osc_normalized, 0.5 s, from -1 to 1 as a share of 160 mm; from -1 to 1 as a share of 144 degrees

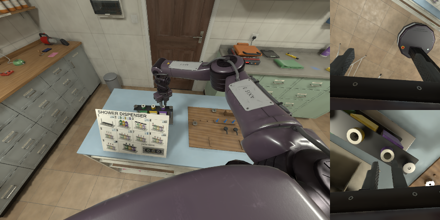R 599 -157 179, 0 0 -100, 29 -96 0, 22. L 326 484 457, 0 0 -100, 0 -100 0, 110. Base. Head -17 52. Camera 128 -21 753, 59 -19 -79, -30 -95 0

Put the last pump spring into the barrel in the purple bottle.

[-0.087, -0.161, -0.004, -0.001, 0.001, 0.000, 0.49, 0.000, 0.003, -0.001, 0.000, 0.000, 0.000, -1.00, 0.000, 0.000, 0.000, 0.000, 0.000]
